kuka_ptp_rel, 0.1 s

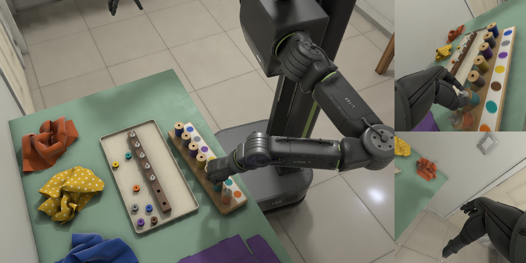R joints -19 127 22 119 90 -47 54, 494 -281 248, 0 0 -100, 100 0 0, 81, tips 13 -10 103, 18 89 104, 3 90 105, -11 90 102, -24 88 86. L joints 111 109 -119 131 78 -51 1, 368 372 86, 0 0 -100, -93 38 0, 8, tips 13 -23 105, 13 -50 105, 6 -38 52, -9 -36 47, -18 -35 43. Torso joints 611. Base. Camera 594 910 1065, -18 -58 -79, -96 29 0

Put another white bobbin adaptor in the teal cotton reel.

L: PTP_REL {A1 0.14, A2 0.35, A3 0.99, A4 0.31, A5 0.71, A6 -0.96, A7 -0.24}
L: GRIP(16.2)
L: SET_thumb({thumb_x 0.0, thumb_y 5.2, thumb_z -0.1})
L: SET_index({index_x 0.0, index_y -7.2, index_z -0.2})
L: SET_middle({middle_x 0.0, middle_y 1.0, middle_z 2.1})
L: SET_ring({ring_x 0.3, ring_y 0.4, ring_z 1.4})
L: SET_little({little_x -0.4, little_y 0.0, little_z 1.0})
